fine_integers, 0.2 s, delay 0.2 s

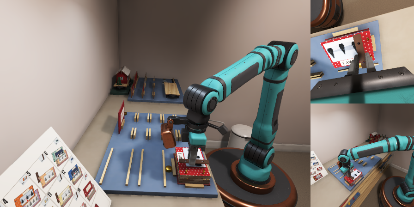R 429 -544 98, 0 0 -100, 100 -9 0, 19. Base. Camera 969 -741 532, -92 10 -38, 9 99 5
42899,-54422,9812,-23210,-21138,29,1919,0,0,0

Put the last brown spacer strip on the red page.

45320,-54608,9483,-23201,-21146,33,1436,-9,-6,3
